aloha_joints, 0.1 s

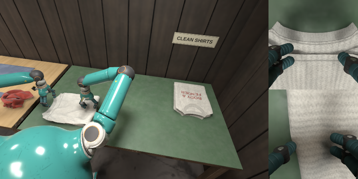R joints 139 63 -111 117 106 -64 -3, 447 -131 852, -1 0 -100, 24 97 0, 52, tips 0 -35 145, 12 34 147, -12 34 147. L joints 118 64 -84 104 -81 83 50, 508 149 866, 0 1 -100, 96 -27 0, 69, tips 0 48 146, 12 -39 147, -12 -38 147. Torso joints 374. Base. Camera -227 -332 1652, 71 -13 -69, -13 -99 5
[2.063, 1.116, -1.474, 1.822, -1.413, 1.443, 0.871, 0.55, 0.000, 0.048, 0.146, 0.012, -0.039, 0.147, -0.012, -0.038, 0.147, 2.418, 1.099, -1.946, 2.044, 1.855, -1.114, -0.050, 0.42, 0.000, -0.035, 0.145, 0.012, 0.034, 0.147, -0.012, 0.034, 0.147, 0.374, 0.000, 0.000, 0.000]

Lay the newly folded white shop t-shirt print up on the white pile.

[2.090, 1.150, -1.470, 1.874, -1.390, 1.456, 0.816, 0.46, 0.000, 0.039, 0.146, 0.012, -0.035, 0.147, -0.012, -0.034, 0.147, 2.446, 1.090, -1.945, 1.996, 1.904, -1.138, -0.095, 0.42, 0.000, -0.035, 0.145, 0.012, 0.034, 0.147, -0.012, 0.033, 0.147, 0.374, 0.000, 0.000, 0.000]
